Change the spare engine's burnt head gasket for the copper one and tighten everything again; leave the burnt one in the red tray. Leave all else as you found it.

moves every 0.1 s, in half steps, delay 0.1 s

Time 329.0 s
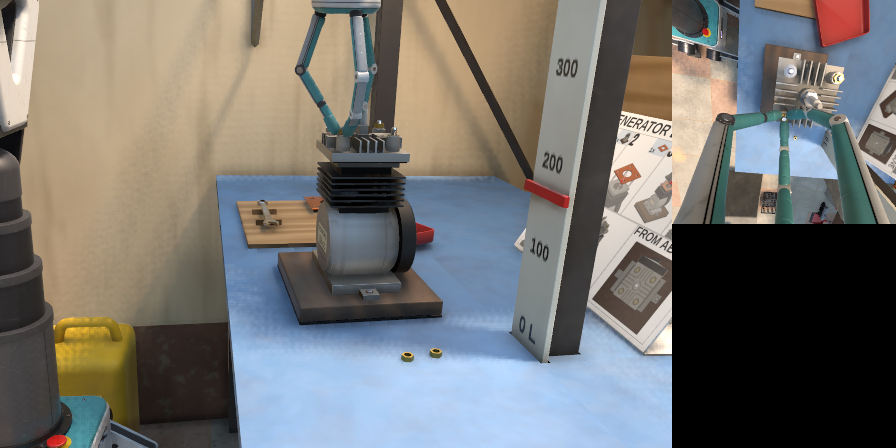C516 R503532457504600506600497495008t500490699i509505699m491506699e445479386

R495496503495392493500t500502499i497498499m504498499
R496496501498440498500t500499500i501500500m500501500
Rt500498500i502500500m500501500
R498498502500492500500t500498500i502500500m500501499
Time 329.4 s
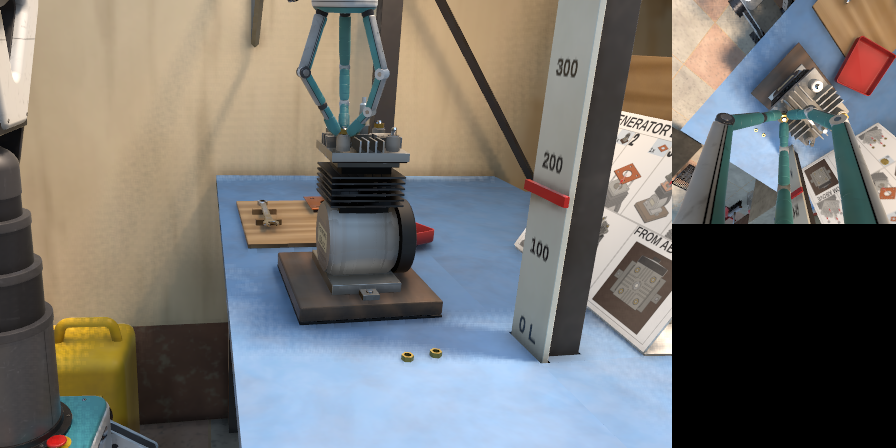C516 R502531457504600506587494549011t500489699i510506699m489506700e445478386

Rt500498500i502501500m499501499
hold
hold
R498496502500508500500
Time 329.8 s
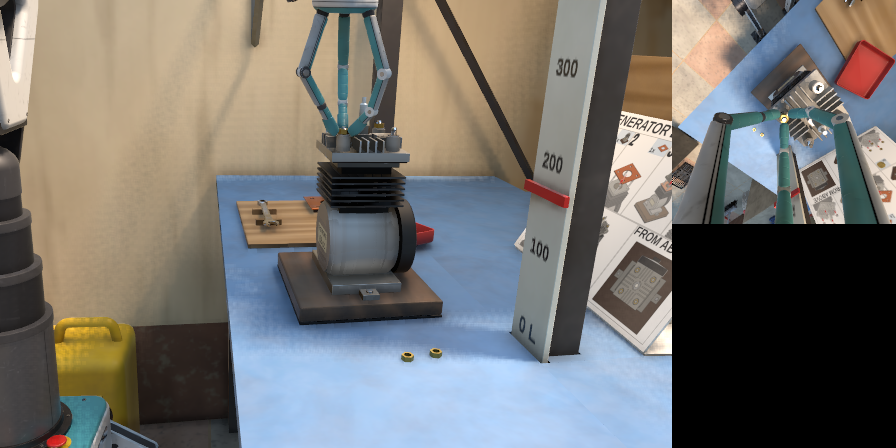C516 R502531457504600506586494551015t500486699i512507699m488507699e445478386

R498494502502550502500t500499500m499500500
R498490502503596505500i501500500
R498490502505632507500t500498501
R498492502504646509500m499501501
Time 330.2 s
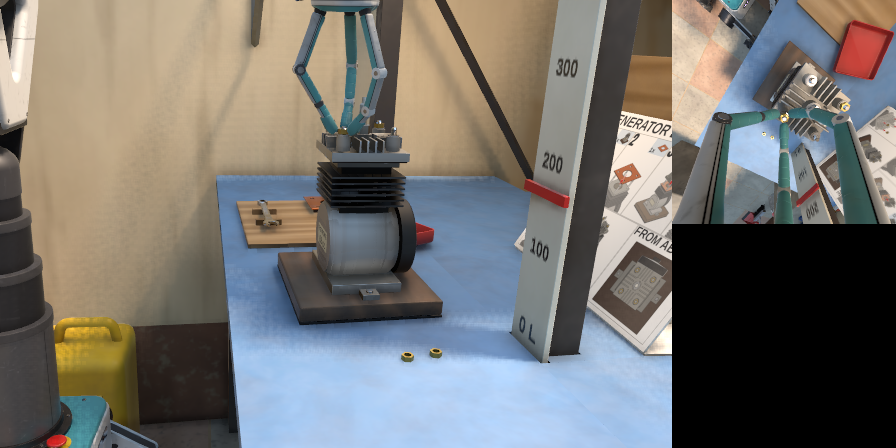C516 R502531457504600506597495522017t500486699i513507699m487507699e445478386

R498496502506652509500i501501501e500496500
R498498502506654509500i501502501
R498498502504656509500
R498496502504656509500
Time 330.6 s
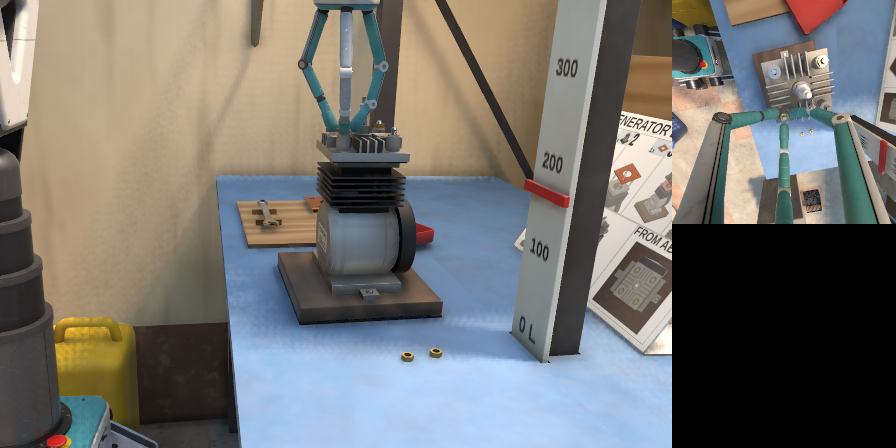C516 R502530457503600506581501442019t500484700i514508700m486508700e445478386

R498496502504656509500
R498498502504656509500e495494495
R498498502504656509500
R498498502505656507500
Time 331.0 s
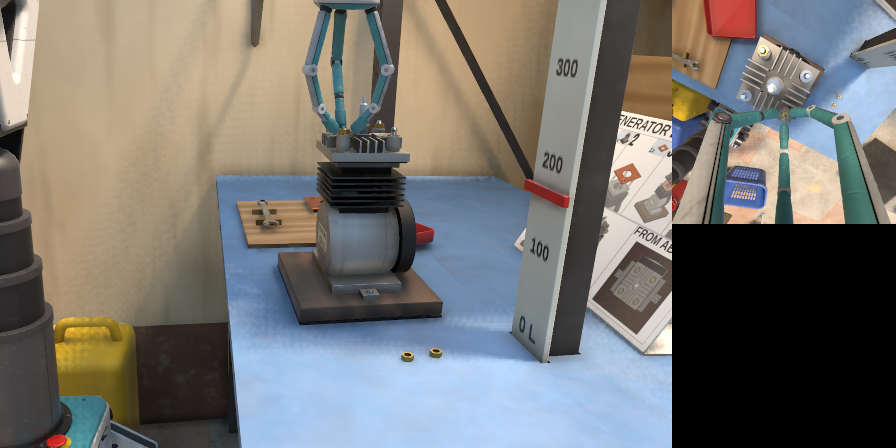C516 R502530457503600506507505400019t500484700i514508700m486508700e445477386

R497496504505656507500
R498498502505654507500
R498496502506654509500
R498498502506654509500e495494495
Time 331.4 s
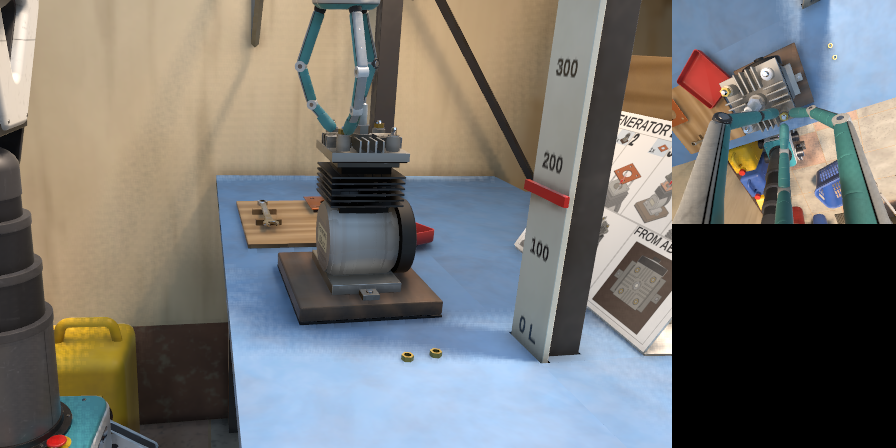C516 R502530457504600506429506430019t500484700i514508700m486508700e445477386

R498496502506656509500
R497496504504656509500
R497498504504656509500
R497498504504656509500
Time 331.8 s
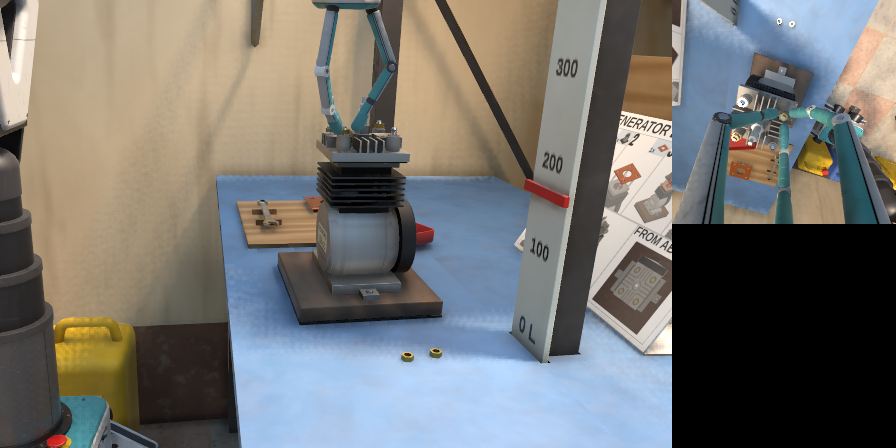C516 R502530457503600506401503510019t500484700i514508700m486508700e445476385

R498498502504656509500
R496498501504656509500t500503500i497498500m503498500e495496495
R498502502506654509500t500505500i495497500m505497500
R497504504505646507500t500505500i495497500m505497500
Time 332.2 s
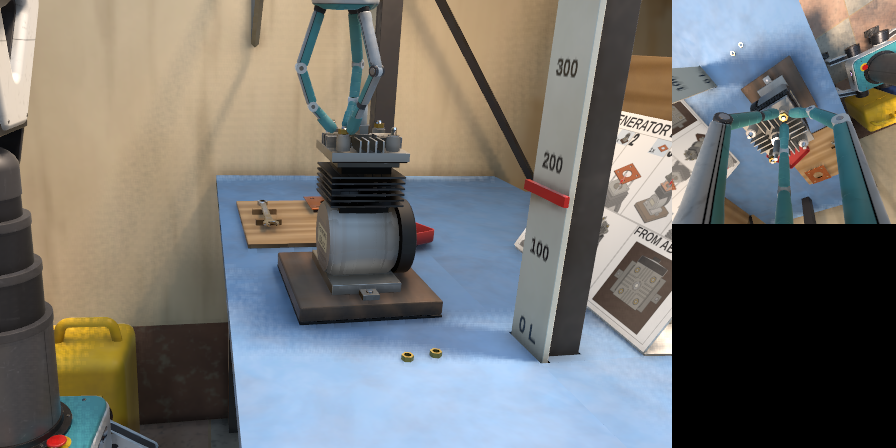C516 R502530457503600506444497583016t500486700i512507700m488507700e445475385

R498504502503606507500t500503499i496498498m504497498
R498504502501560504500t500507497i491495496m509494496
Rt500511495i486492493m515490493
R498500502500508500500t500511496i485492494
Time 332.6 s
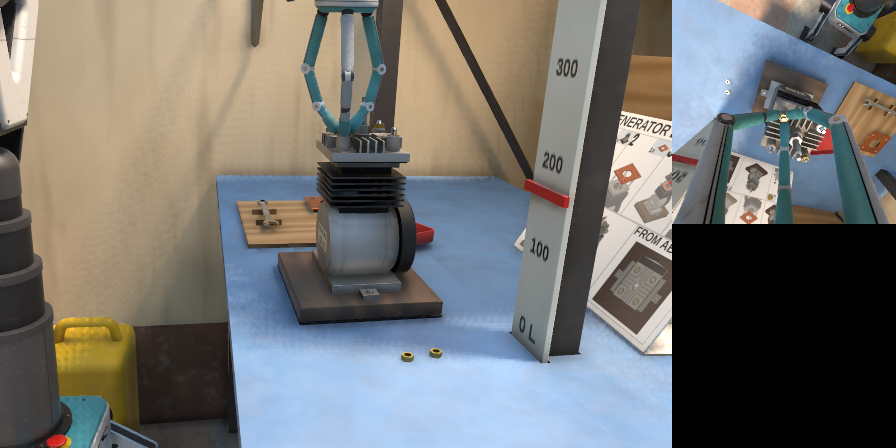C516 R502531457503600506497495600009t500489699i509505699m490507699e445475385

hold
Rm515490494
Ri486493495
R498498502500474498500
R498498502499428496500
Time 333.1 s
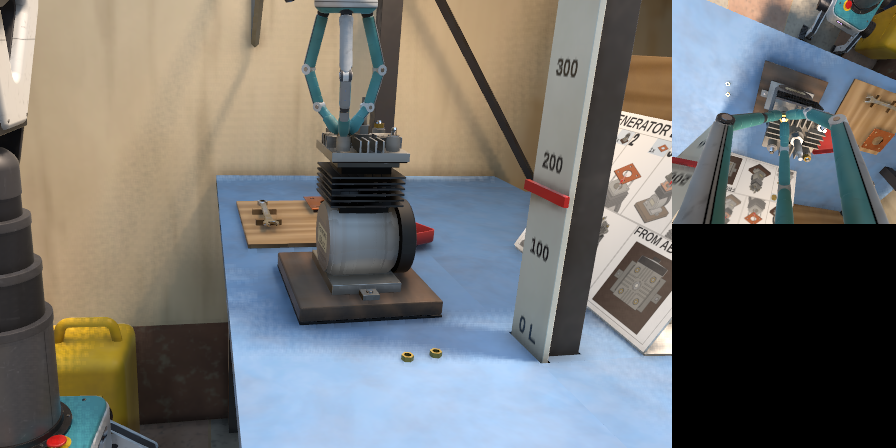C516 R502531457503600505499495600008t500490698i509505699m491506699e445475385

R498498502497384493500e498502498
R498498502496358491500
R497498504494350491500
R497498504494346491500
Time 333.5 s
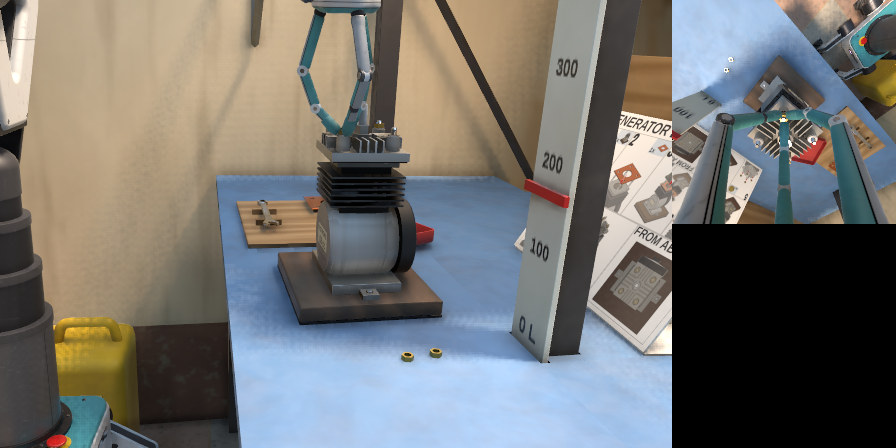C516 R502531457503600506450496586008t500490698i508505699m491506699e444475385

R497498504494346491500
R497498504494344491500
R497498504496344491500e498504498
R497498504496344491500
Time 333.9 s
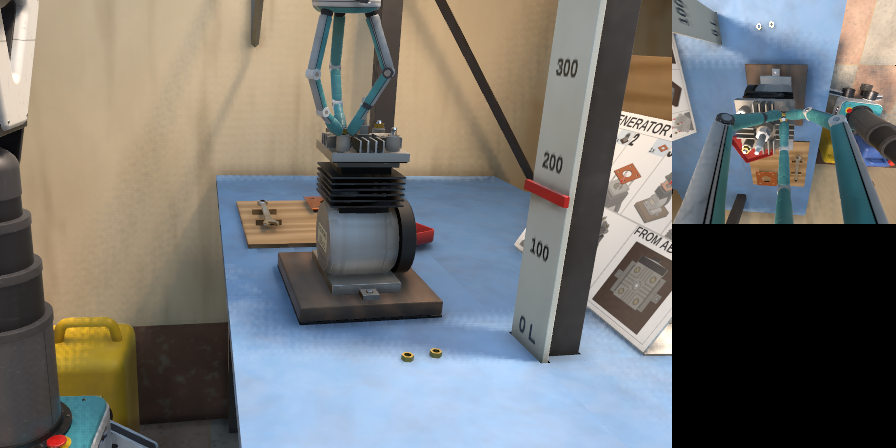C516 R502531457503600506402502518008t500489699i509505699m491506699e445476386

R497498504496344491500
R497498504496344489500
R497498504494344489500
R495498503494344489500i485493494m513490494e498502498
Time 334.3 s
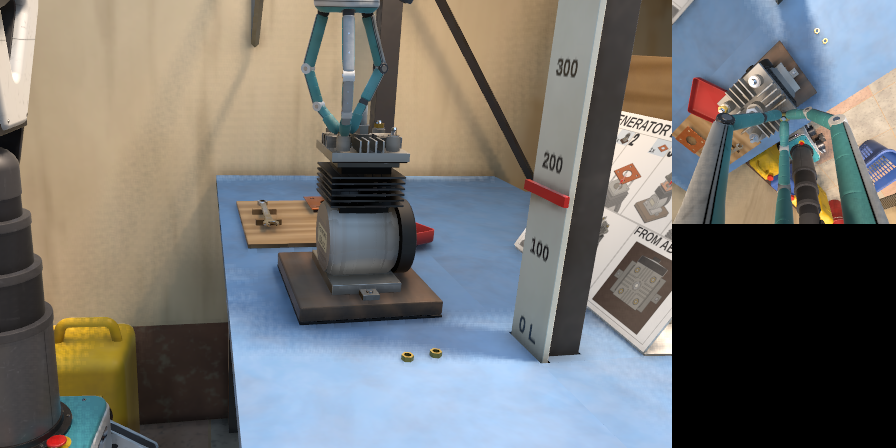C516 R503531457503600506423506436008t500489699i509505699m491506699e445477386

R495498503494344491500
R495498503494346491500
R496498501496346491500
R496498501496344491500
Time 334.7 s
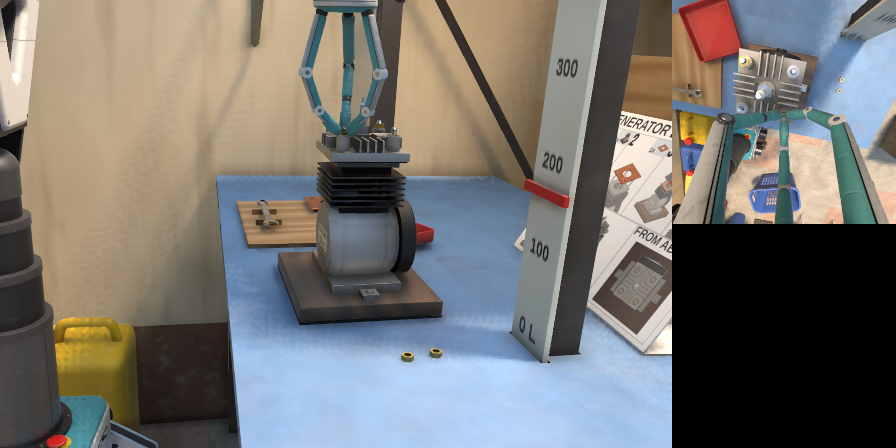C516 R503531457504600505500506400008t500489699i509505699m491505699e445477386

R496498501496344491500e500504500
R495498503494344491500
R495498503494344491500
R496498501494344491500
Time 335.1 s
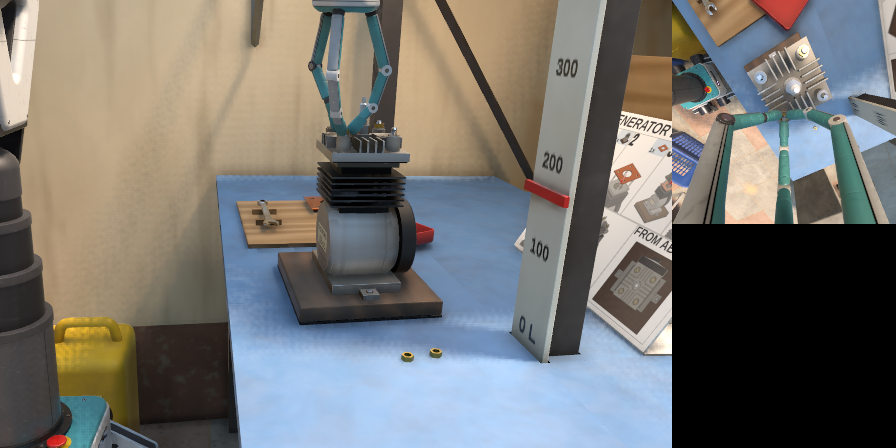C516 R503531457504600506576501435008t500490699i509506699m491505699e445478386

R496498501494344491500i486491494
R498498502494346491500e498504498
R498498502495372493500t500505498i493495497m508496497
R498498502497418495500t500501500i500501500m501500500
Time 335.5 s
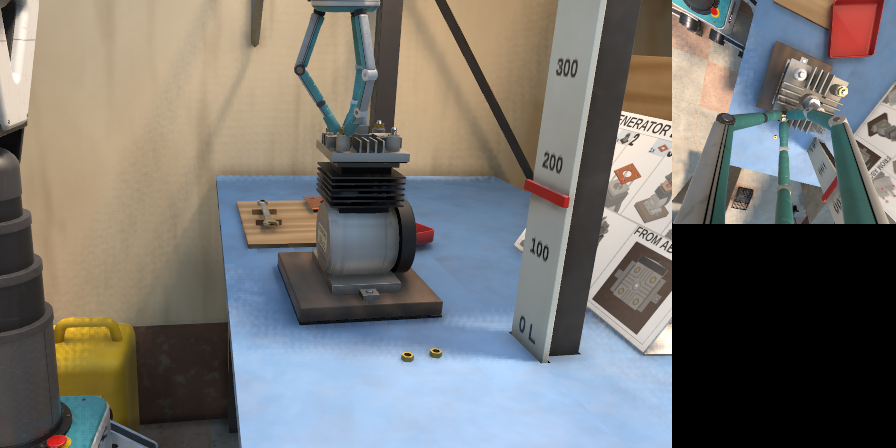C516 R503531457504600506598495517008t500490698i508506699m490505699e445479386

R498498502498460498500t500499500i501501500m499500500
Rt500498500i501501500m499500500
R498498502t500498500i502501500m499501500
Rt500498500m499501500
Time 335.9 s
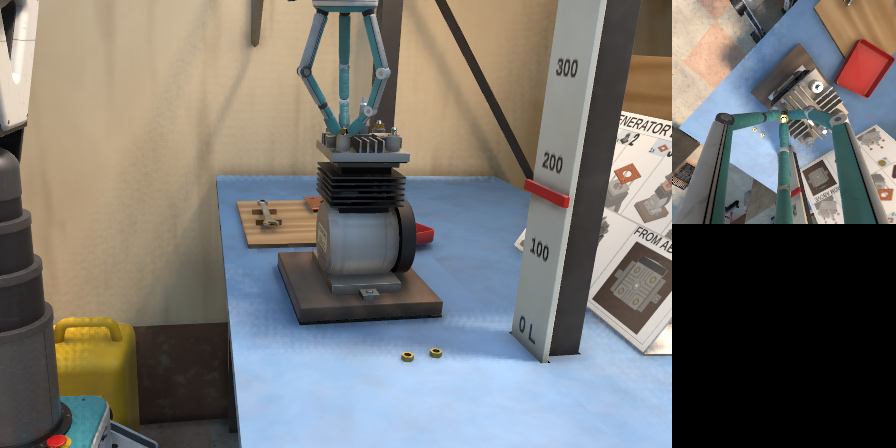C516 R502531457504600506586494551012t500488699i510507699m488506700e445479386

hold
Ri502501500m499501500
R498494502500526502500t500499501i502500500m499501500
R498492502503572505500t500498501
R498490502505616507500
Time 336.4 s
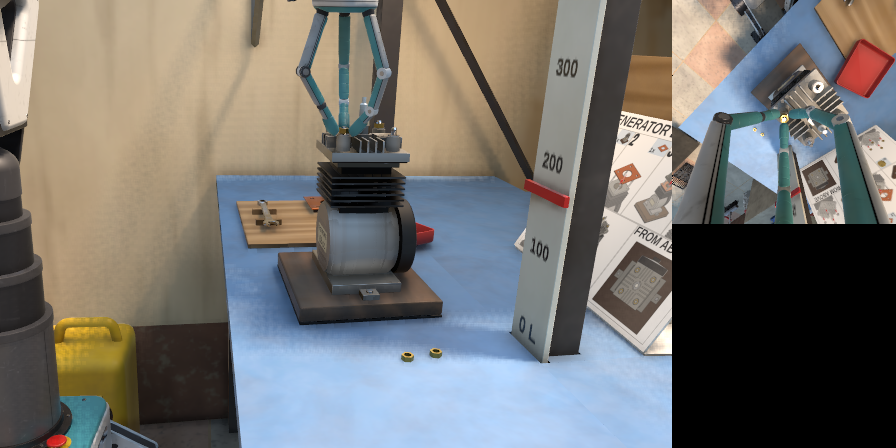C516 R502531457504600506587494549017t500486699i513508699m487508700e445479386

R498492502505642507500e495494495
R498494502504650509500e495492495
R497496504504654509500
R497498504506654509500
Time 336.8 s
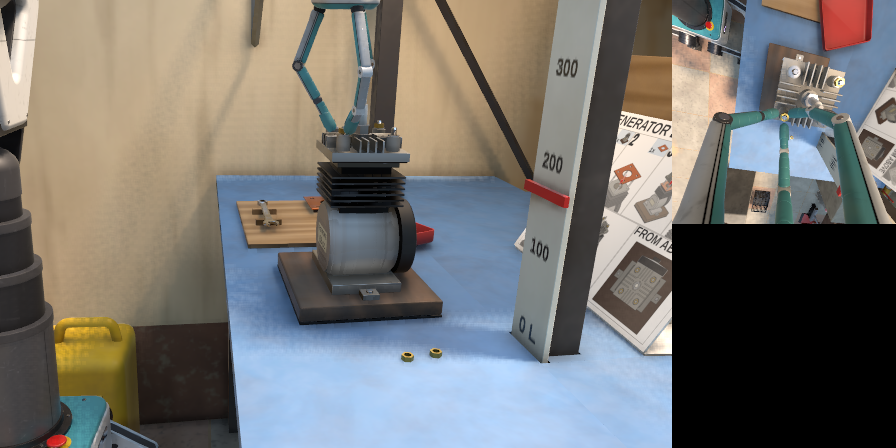C516 R502530457504600506598497481018t500484700i513507699m487508700e445478386

R498498502504656509500
R498498502504656509500
R498498502504656509500e495496495
R498498502504654509500
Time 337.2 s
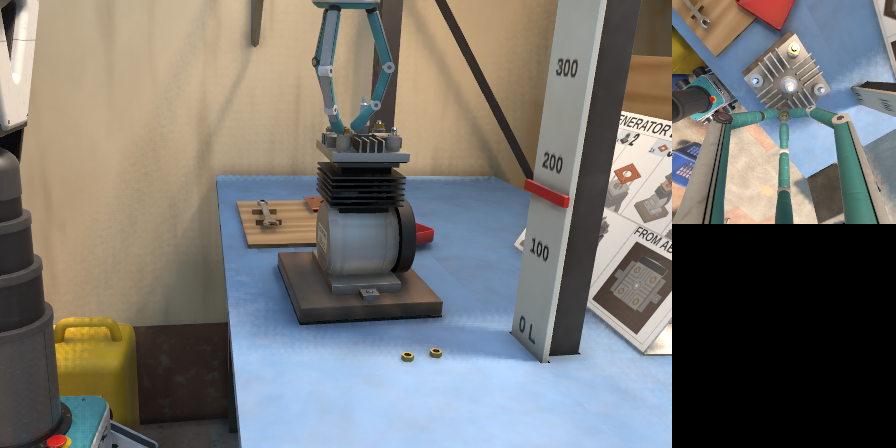C516 R502530457503600506549503413018t500484700i513508699m487508700e445477386

R498496502505654507500
R496496501505656507500
R498496502505656507500
R498498502506656509500e495496495
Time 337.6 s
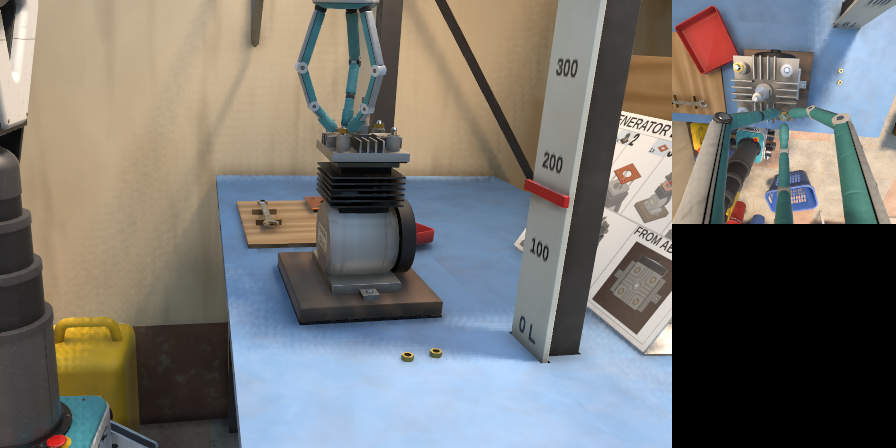C516 R502530457503600505465506407018t500484700i513508699m487508700e445477386

R498498502506656509500
R498498502506656509500
R497498504504656509500
R497498504504654509500
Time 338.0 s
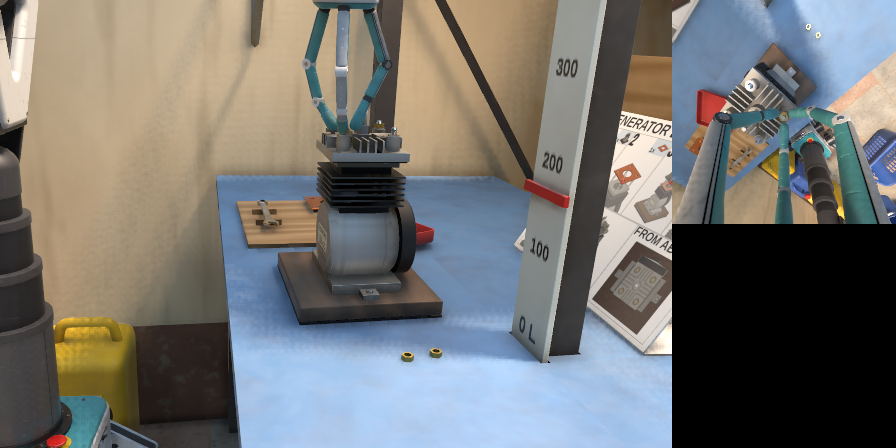C516 R502530457503600506406505467018t500484700i513508699m487508700e445476385

R497498504504654509500e500494500
R498496502504654509500
R498496502504656509500
R498498502506656509500t500505500i496498500m504497500
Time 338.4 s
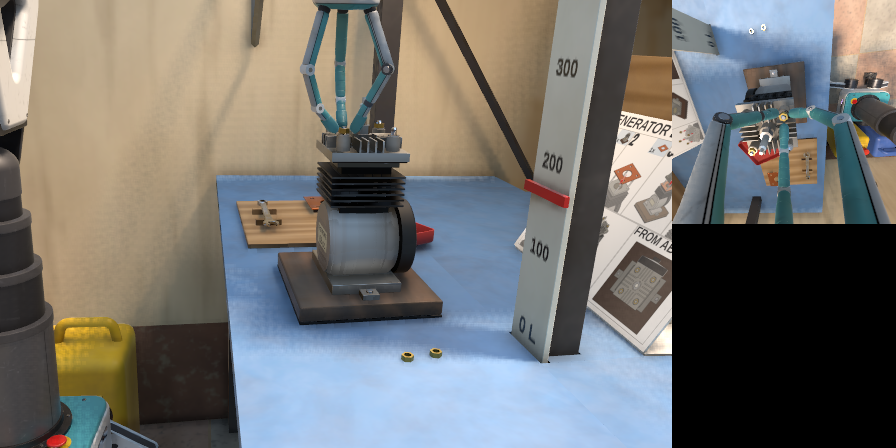C516 R502530457503600506414500551018t500484700i513508699m487508700e445475385

R498504502506656509500
R498506502505630507500t500505500i496498500m504497500
R498504502501584504500t500503499i498498499m503498499
Rt500507497i492495497m510494496
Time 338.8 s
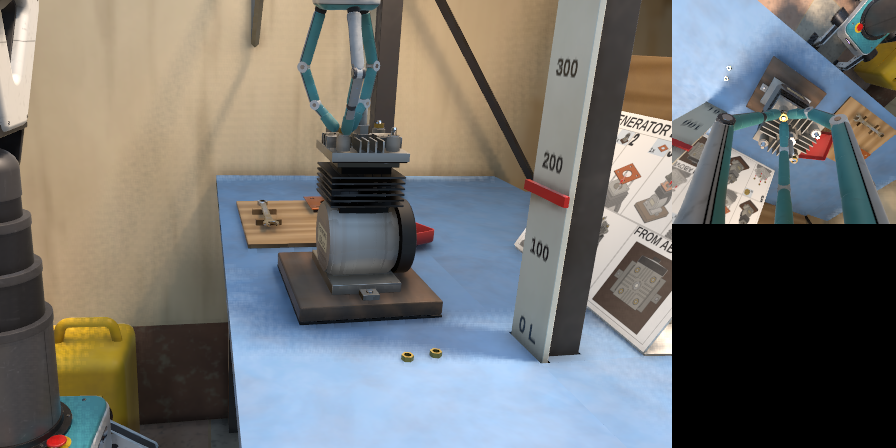C516 R502531457504600506481495598012t500488700i510506700m489506700e444475385

R497500504t500511495i486492494m516491493
Ri485492494
Ri486492494
R495498503500492500500
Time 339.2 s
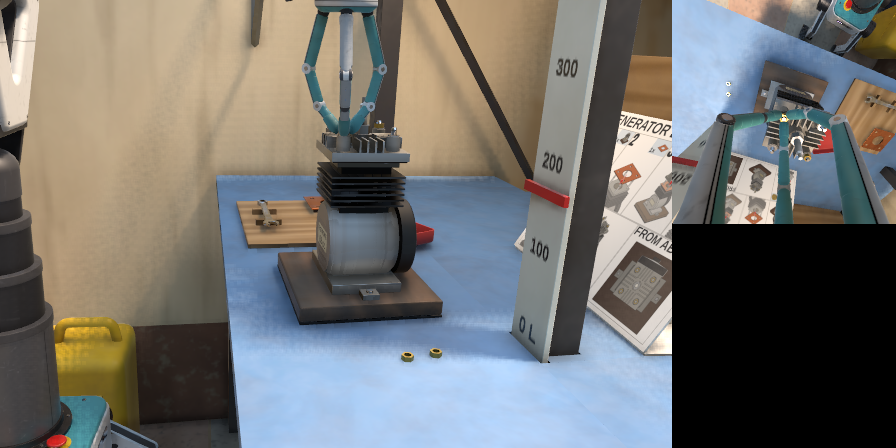C516 R503531457504600505499495600008t500490699i509505699m490505699e445475385

R498498502498452498500e495498495
R498498502497404495500
R498498502495368493500
R497498504496352491500
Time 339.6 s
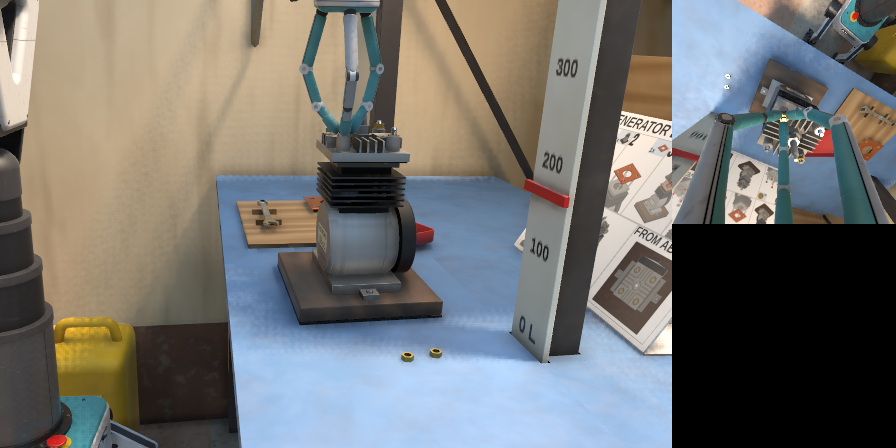C516 R502531457503600506478495597008t500490698i509505699m490505699e445475385

R497498504496348491500
R497496504496346491500e497506495
R496498501494344491500
R497498504494344491500
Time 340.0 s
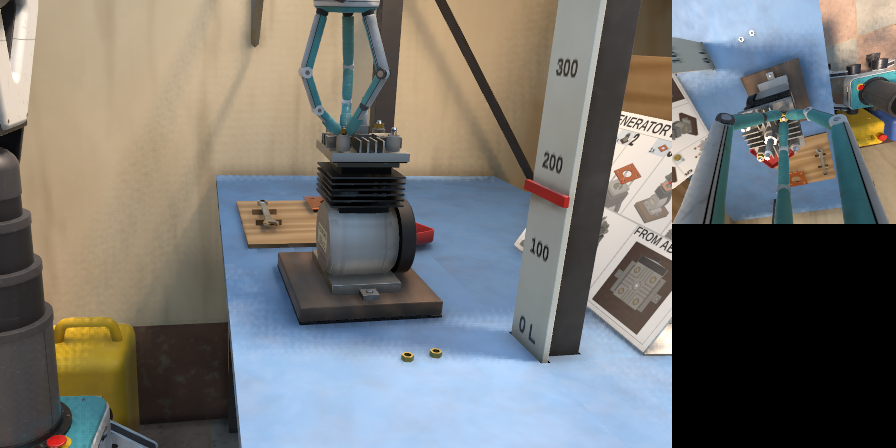C516 R503531457503600506413500549008t500489699i509505699m490505699e445476385

R495498503494344491500
R497498504496344491500
R498496502496344491500e498504498
R498496502496344491500
